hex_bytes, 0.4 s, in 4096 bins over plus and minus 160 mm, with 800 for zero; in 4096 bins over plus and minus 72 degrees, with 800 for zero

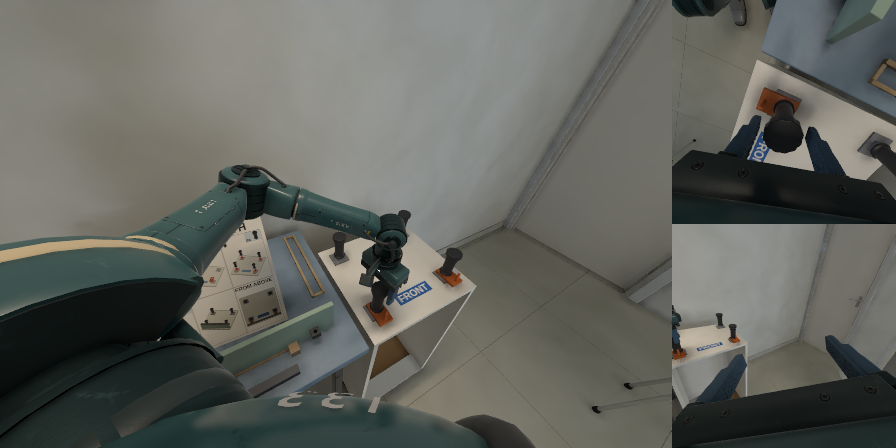R 474 267 -137, 33 12 94, 89 -38 -26, 110. L 117 517 353, 1 100 0, -62 1 78, 62. Base. Head 33 39. Camera 1334, 0 63 78, 100 0 0

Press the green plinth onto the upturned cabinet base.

8008008008008008000007FB7F95558008008006EA800800800800800
